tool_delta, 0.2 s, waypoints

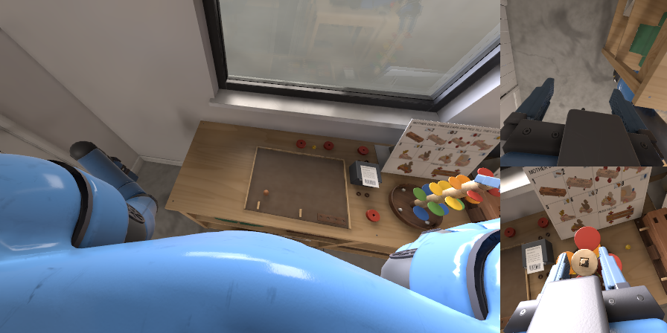R 825 527 228, 18 74 65, 96 1 -27, 50. L -605 732 340, 0 100 0, 99 0 -15, 94. Base. Camera 1650, 0 88 48, 100 0 0

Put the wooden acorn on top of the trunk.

R500500496500500500507 L500500500 B500500500
